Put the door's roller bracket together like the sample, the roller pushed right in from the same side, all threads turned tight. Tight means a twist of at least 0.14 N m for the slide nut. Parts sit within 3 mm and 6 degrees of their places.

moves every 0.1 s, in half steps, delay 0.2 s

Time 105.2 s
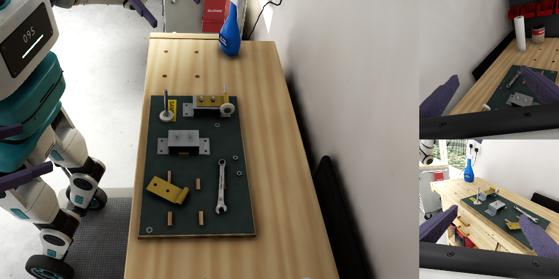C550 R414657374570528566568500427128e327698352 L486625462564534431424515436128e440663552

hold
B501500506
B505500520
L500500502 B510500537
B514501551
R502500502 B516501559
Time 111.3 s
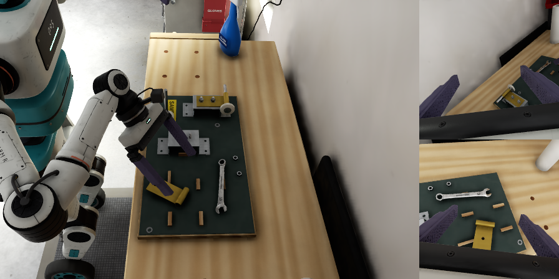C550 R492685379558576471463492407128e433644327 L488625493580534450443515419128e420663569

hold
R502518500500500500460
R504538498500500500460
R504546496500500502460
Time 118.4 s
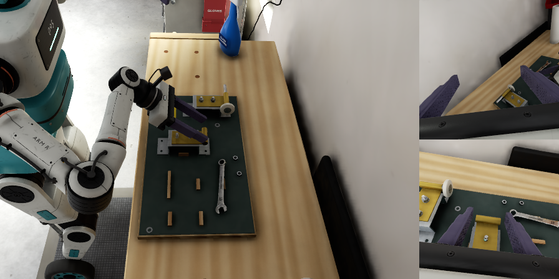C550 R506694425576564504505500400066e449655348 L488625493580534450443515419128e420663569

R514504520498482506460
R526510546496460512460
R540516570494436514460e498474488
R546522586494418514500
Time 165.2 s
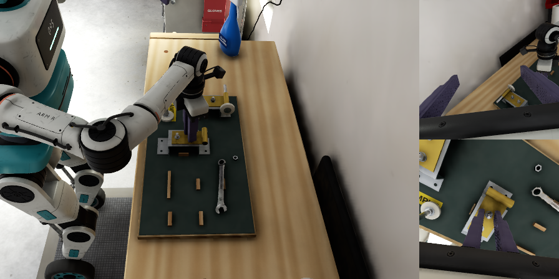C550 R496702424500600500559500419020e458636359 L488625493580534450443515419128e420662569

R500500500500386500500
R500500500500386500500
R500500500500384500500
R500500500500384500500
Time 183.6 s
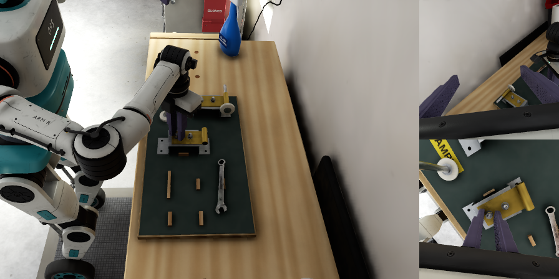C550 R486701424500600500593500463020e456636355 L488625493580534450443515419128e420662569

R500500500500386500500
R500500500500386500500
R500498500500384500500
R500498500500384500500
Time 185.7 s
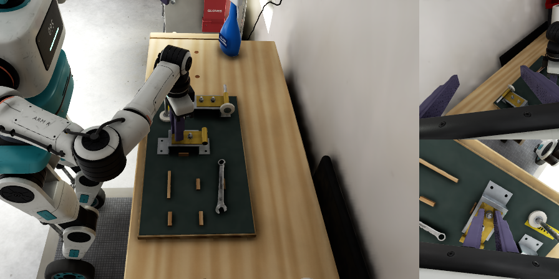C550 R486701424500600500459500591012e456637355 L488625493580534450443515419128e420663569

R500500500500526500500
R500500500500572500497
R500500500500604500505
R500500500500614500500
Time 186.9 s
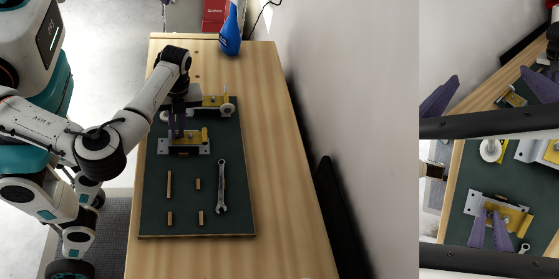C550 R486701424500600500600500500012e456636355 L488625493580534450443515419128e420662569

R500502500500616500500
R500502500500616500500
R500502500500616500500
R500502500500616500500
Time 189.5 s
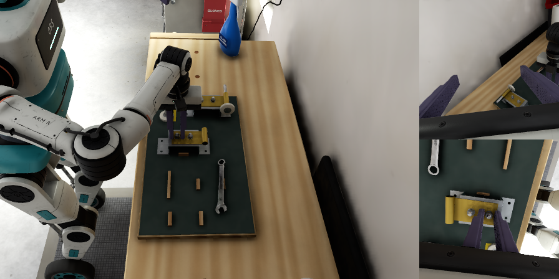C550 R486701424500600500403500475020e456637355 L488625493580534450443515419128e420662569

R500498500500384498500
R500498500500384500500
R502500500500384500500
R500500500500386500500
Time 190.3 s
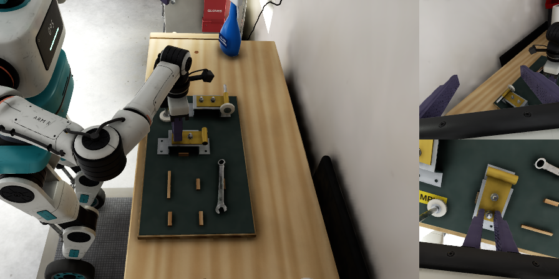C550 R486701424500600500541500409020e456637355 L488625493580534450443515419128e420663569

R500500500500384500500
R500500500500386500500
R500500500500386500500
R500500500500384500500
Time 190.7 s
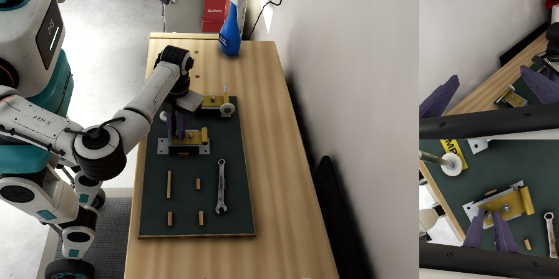C550 R486701424500600500596500473020e456636355 L488625493580534450443515419128e420662569

R500500500500384500500
R500500500500384500500
R500500500500384500500
R500500500500384500500e502496500
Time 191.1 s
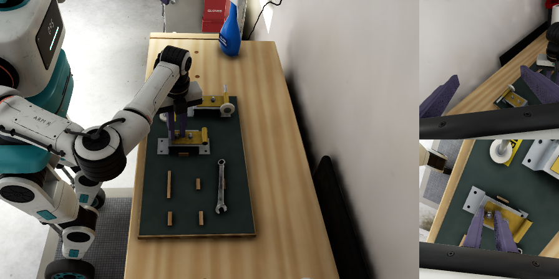C550 R486701424500600500583500556020e456637355 L488625493580534450443515419128e420662569

R500498500500386500500
R500498500500386500500
R500500500500384500500
R500500500500410500500
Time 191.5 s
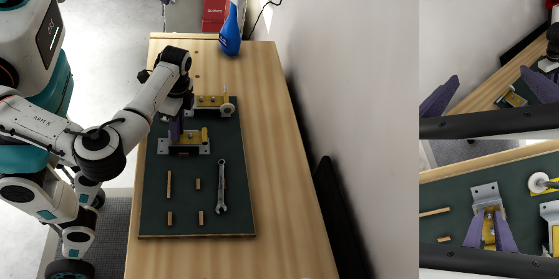C550 R486701424500600500511500599020e456637355 L488625493580534450443515419128e420662569

R500500500500458500500
R500500500498490500500
hold
R500500500500500500500
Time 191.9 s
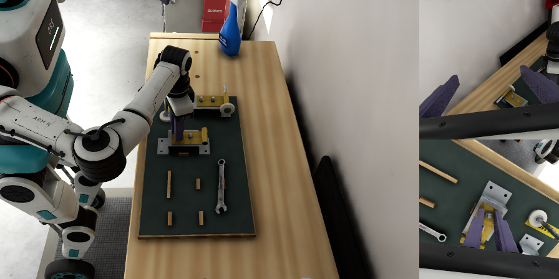C550 R486701424500600500460500592020e456637355 L488625493580534450443515419128e420662569

hold
hold
R500500500500500500489
hold
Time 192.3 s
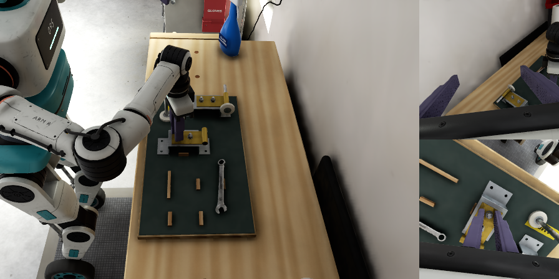C550 R486701424500600500459500591020e456637355 L488625493580534450443515419128e420662569

hold
hold
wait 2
R500500500500526500500
R500500500500572500497
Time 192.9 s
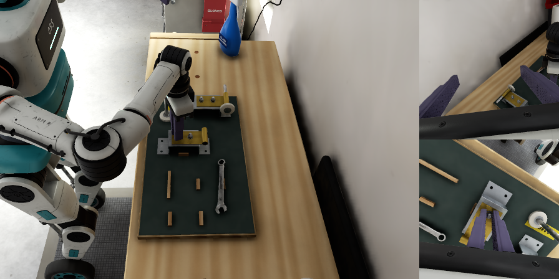C550 R486701424500600500459500591012e456637355 L488625493580534450443515419128e420662569

R500500500500604500505e502496500
R500500500500614500500
R500500500500616500500
R500502500500616500500
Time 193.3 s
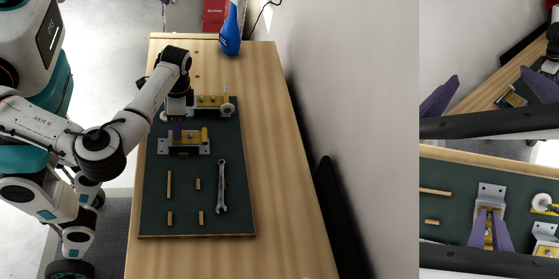C550 R486701424500600500515500599012e456637355 L488625493580534450443515419128e420662569

R500502500500616500500
R500502500500616500500e500496498
R500502500500614500500
R500502500500614500500
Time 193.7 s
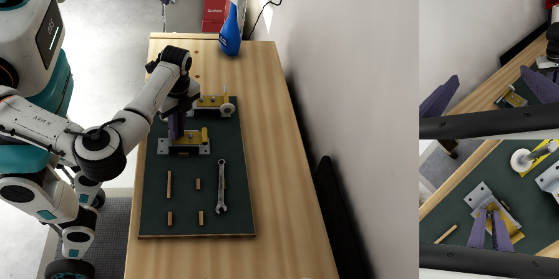C550 R486701424500600500586500551012e456637355 L488625493580534450443515419128e420662569

R500502500500616500500
R500502500500616500500
R500502500500616500500
R500502500500616500500e500494498 Le502500500
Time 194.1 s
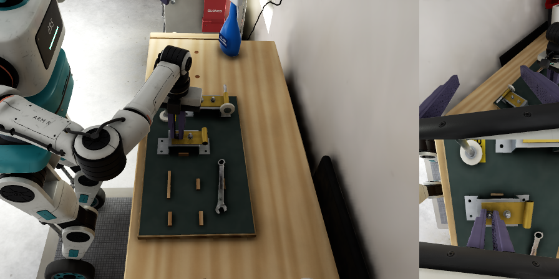C550 R486701424500600500595500467012e456637355 L488625493580534450443515419128e420662569

R500502500500616500500
R500502500500614500500
R500502500500614500500
R500502500500616500500
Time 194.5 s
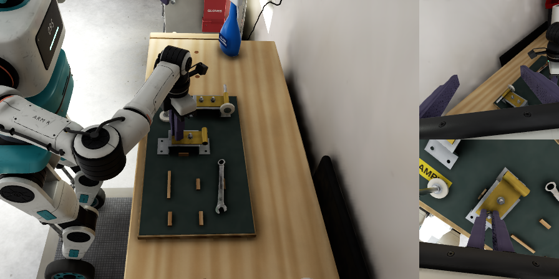C550 R486701424500600500536500407012e456636355 L488625493580534450443515419128e420662569

R500502500500616500500
R500502500500616500500
R500502500500616500500e500496502
R500502500500614500500
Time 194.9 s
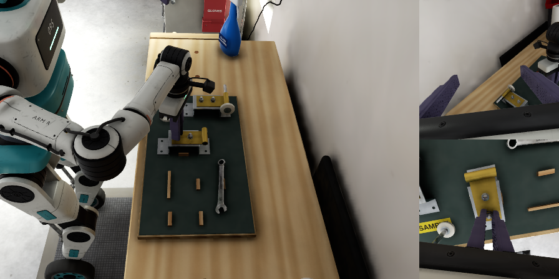C550 R486701424500600500452500413012e456637355 L488625493580534450443515419128e420662569

R500502500500614500500
R500504500500616500500
R500504500500590500500
R500502500500544500500
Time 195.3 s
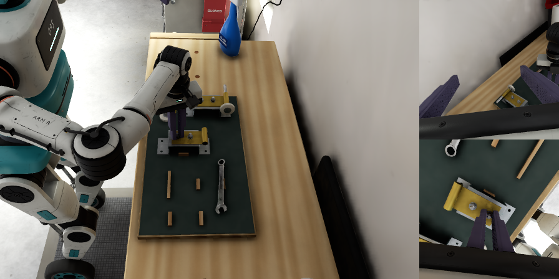C550 R486701424500600500402500481012e456636355 L488625493580534450443515419128e420662569

hold
hold
R500502500500498500510
R500502500500498500508
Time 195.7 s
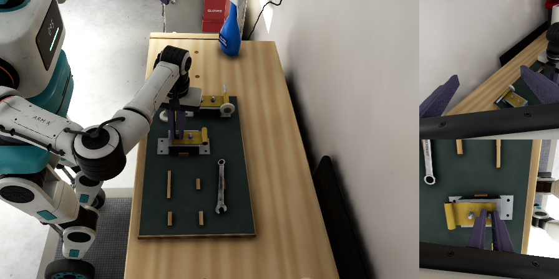C550 R486701424500600500401500511012e456636355 L488625493580534450443515419128e420662569

hold
hold
R500502500500492500500
R500500500500452500500
R500500500500408500500
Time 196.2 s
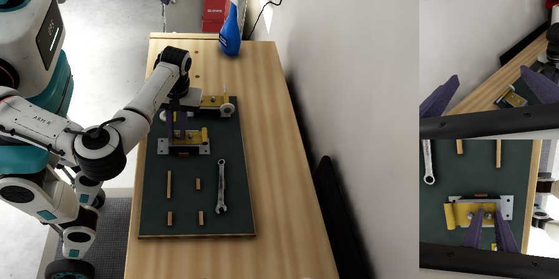C550 R486702424500600500400500508020e456636355 L488625493580534450443515419128e420662569

R500500500500388500500e500496500
R500500500500384500500
R500498500500384500500
R500500500500386500500
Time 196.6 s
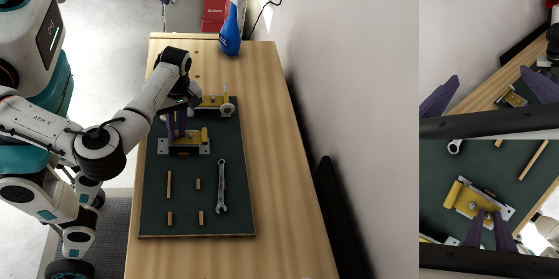C550 R486702424500600500423500437020e456636355 L488625493580534450443515419128e420662569

R502500500500386500500
R500500500500384500500
R500500500500384500500
R500500500500384500500
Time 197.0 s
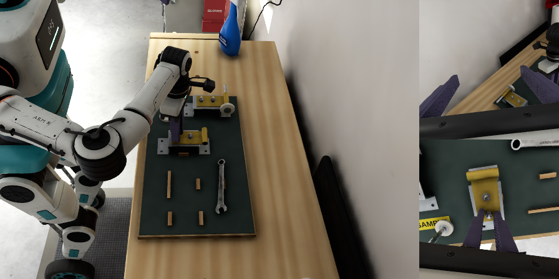C550 R486702424500600500499500400020e456637355 L488625493580534450443515419128e420662569

R500500500500384500500e498492498
R500500500500384500500
R500498500500386500500
R500500500500386500500
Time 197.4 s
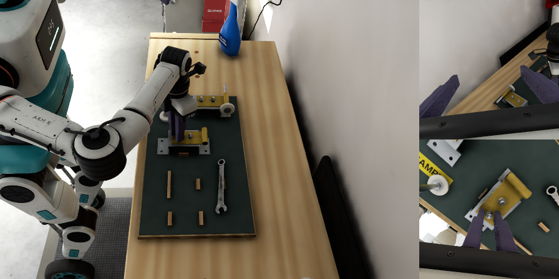C550 R486702424500600500576500435020e456636355 L488625493580534450443515419128e420662569

R500500500500384500500
R500500500500384500500
R500500500500384500500
R500500500500384500500
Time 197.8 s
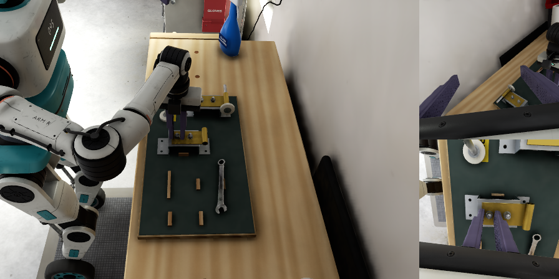C550 R486701424500600500599500516020e456637355 L488625493580534450443515419128e420662569

R500500500500384500500
R500500500500386500500
R500500500500386500500
R500500500498384500500
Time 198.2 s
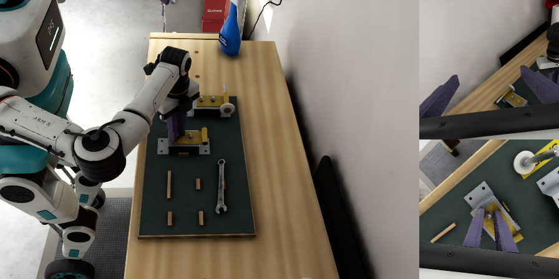C550 R486701424500600500551499586020e456637355 L488625493580534450443515419128e420662569

R500500500498384500500e502494502
R500498500500392500500
R500498500500434500500
R500500500500476500500
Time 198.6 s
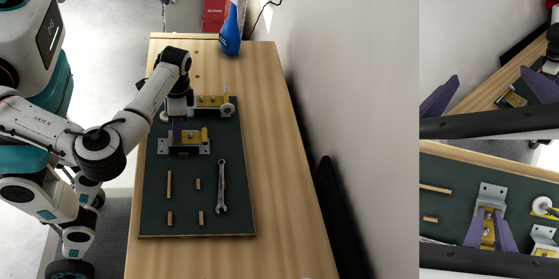C550 R486701424500600500469500595020e456637355 L488625493580534450443515419128e420662569

hold
hold
R500500500500502500489
hold
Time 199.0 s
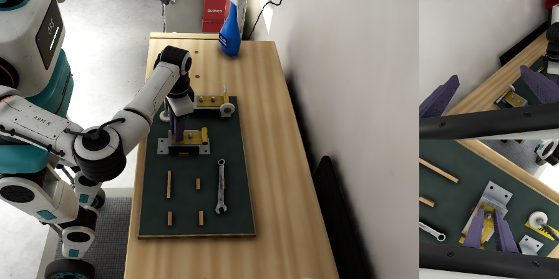C550 R486701424500600500459500591020e456637355 L488625493580534450443515419128e420662569

hold
hold
R500500500500508500500
R500500500500548500497
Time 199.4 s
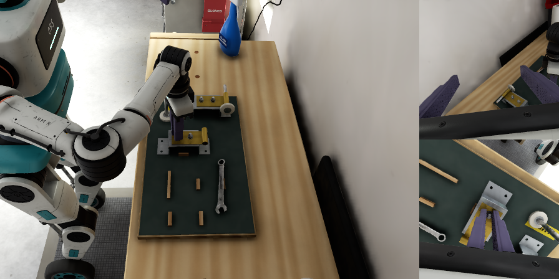C550 R486701424500600500460500591012e456637355 L488625493580534450443515419128e420662569

R500500500500592500505
R500500500500610500500
R500500500500614500500
R500500500500616500500e502496500
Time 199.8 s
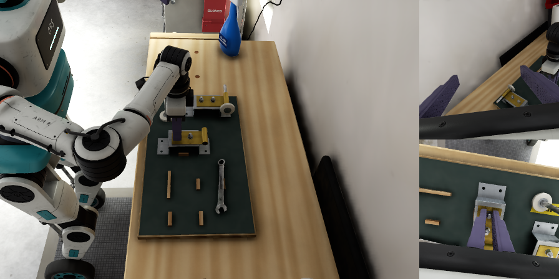C550 R486701424500600500515500599012e456637355 L488625493580534450443515419128e420662569

R500500500500616500500
R500502500500616500500
R500502500500616500500
R500502500500616500500
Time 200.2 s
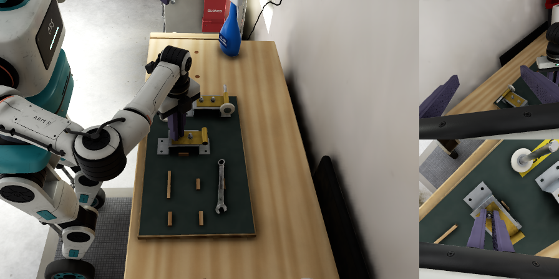C550 R486701424500600500586500551012e456637355 L488625493580534450443515419128e420662569

R500502500500614500500e500496498
R500502500500614500500
R500502500500616500500
R500502500500616500500
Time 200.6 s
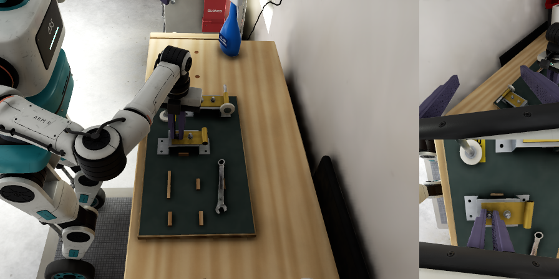C550 R486701424500600500595500468012e456636355 L488625493580534450443515419128e420662569

R500502500500616500500
R500502500500616500500e500496498
R500502500500616500500
R500502500500616500500
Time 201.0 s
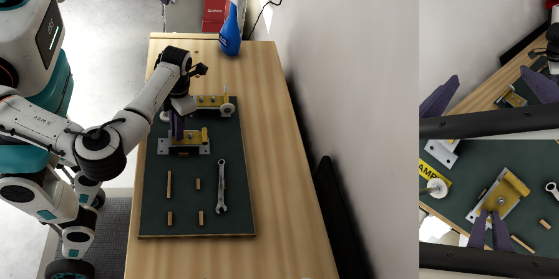C550 R486701424500600500536500407012e456636355 L488625493580534450443515419128e420662569

R500502500500616500500
R500502500500614500500
R500502500500614500500
R500502500500616500500e500494500 Le502500500
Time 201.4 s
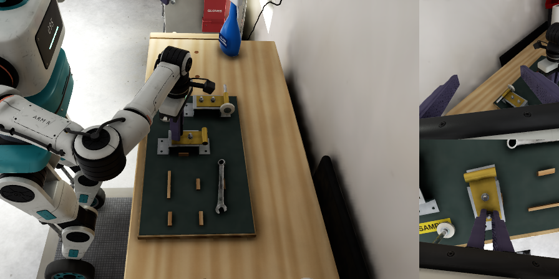C550 R486701424500600500452500413012e456637355 L488625493580534450443515419128e420662569

R500502500500616500500
R500502500500616500500
R500502500500608500500
R500502500500568500500
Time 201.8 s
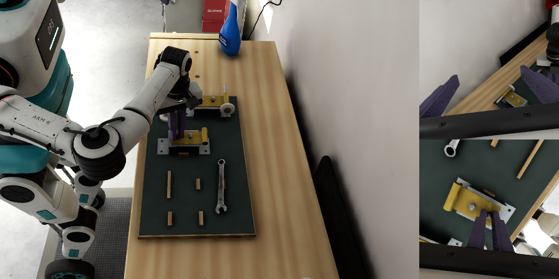C550 R486702424500600500402500481012e456636355 L488625493580534450443515419128e420662569

hold
hold
hold
R500502500500500500510
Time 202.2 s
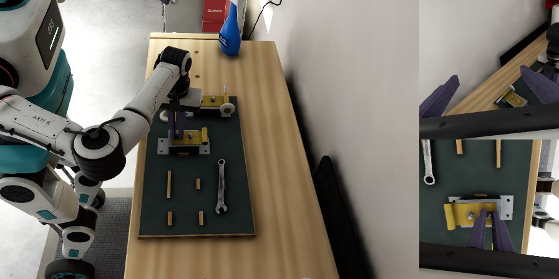C550 R486702424500600500401500511012e456636355 L488625493580534450443515419128e420662569

R500502500500500500508
hold
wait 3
R500500500500474500500
R500500500500428500500
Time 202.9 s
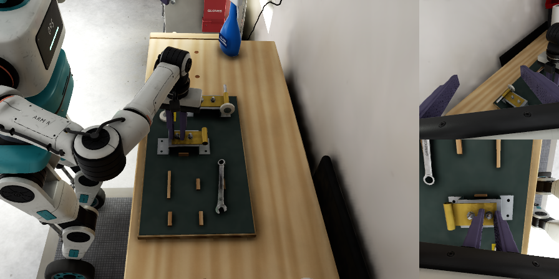C550 R486702424500600500401500511020e456636355 L488625493580534450443515419128e420662569

R500500500500396500500
R500500500500386500500
R500500500500384500500
R500500500500384500500
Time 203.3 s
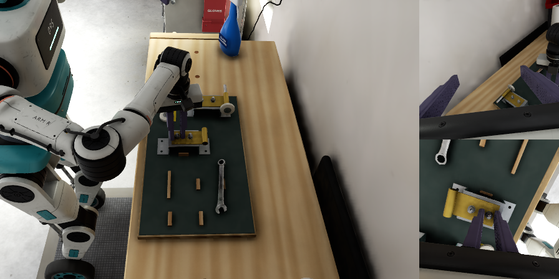C550 R486702424500600500410500456020e456637355 L488625493580534450443515419128e420662569

R500498502500384498500e498492500
R502498502500384498500
R500500500500384500500
R500500500500386500500
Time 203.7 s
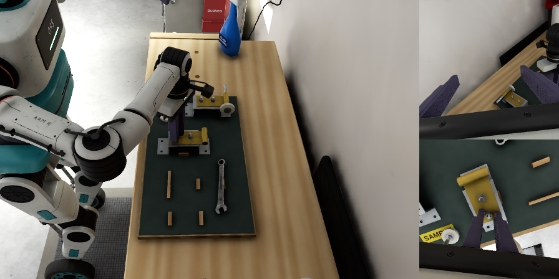C550 R486702424500600500477500403020e456636355 L488625493580534450443515419128e420663569

R500500498500386500500
R500500498500384500500
R500500500500384500500
R500500500500384500500
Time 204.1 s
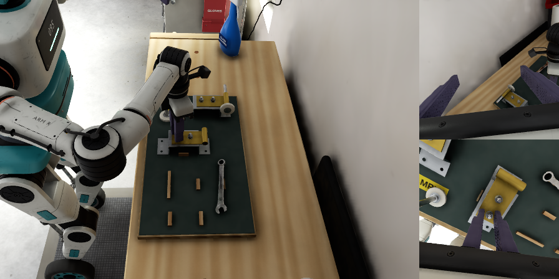C550 R486702424500600500559500420020e456637355 L488625493580534450443515419128e420662569

R500500500500384500500
R500500500500386500500e500496500
R500500500500386500500
R500500500500384500500
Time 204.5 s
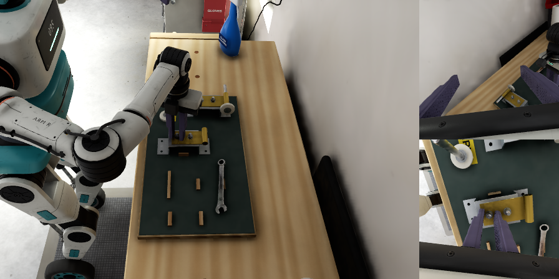C550 R486702424500600500600500494020e456637355 L488625493580534450443515419128e420662569

R500500500500384500500
R500500500500384500500
R500500500498384500500
R500500500498386500500
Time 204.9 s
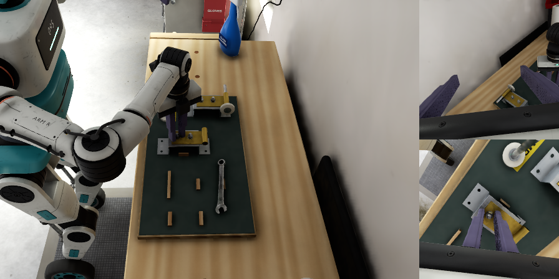C550 R486702424500600501569500573020e456637355 L488625493580534450443515419128e420662569

R500498502500386500500e498492500
R500500500500384500500
R500500500500410500500
R500500500500456500500
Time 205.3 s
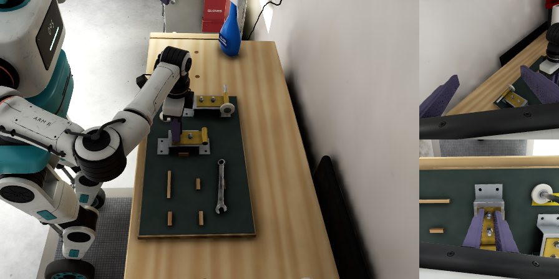C550 R486701424500600500489500599020e456636355 L488625493580534450443515419128e420662569

hold
hold
R500500500500502500487
hold
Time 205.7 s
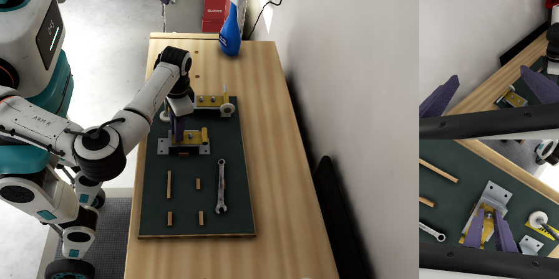C550 R486701424500600500459500591020e456637355 L488625493580534450443515419128e420662569

hold
hold
hold
hold
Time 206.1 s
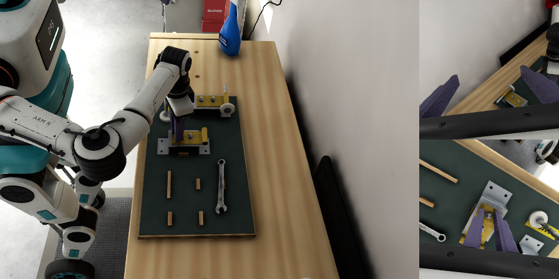C550 R486701424500600500460500592012e456637355 L488625493580534450443515419128e420662569

R500500500500506500500
R500502500500544500500
R500502500500584500500
R500502500500604500500
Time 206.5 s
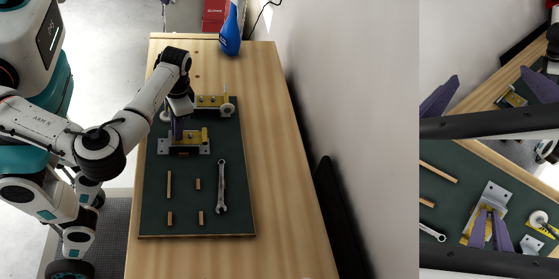C550 R486701424500600500466500594012e456637355 L488625493580534450443515419128e420662569

R500502500500606500500
R500502500500606500500
R500504500500606500500
R500504500500608500500e502498498
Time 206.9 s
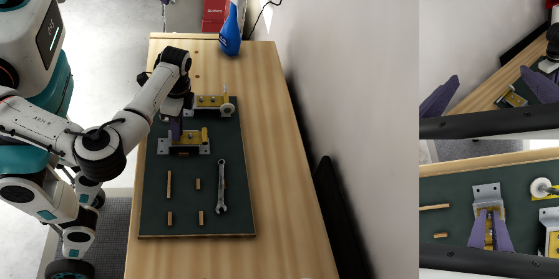C550 R486702424500600500540500591012e456637355 L488625493580534450443515419128e420662569

R500504500500608500500
R500504500500606500500
R500506500502606500500
R500506500502606500500
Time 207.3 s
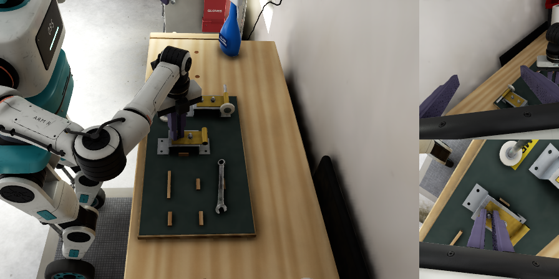C550 R486702424500600500594500534012e456637355 L488625493580534450443515419128e420662569

R500506500500608500500e502498500
R500506500500608500500
R500506500500606500500
R500508500500606500500
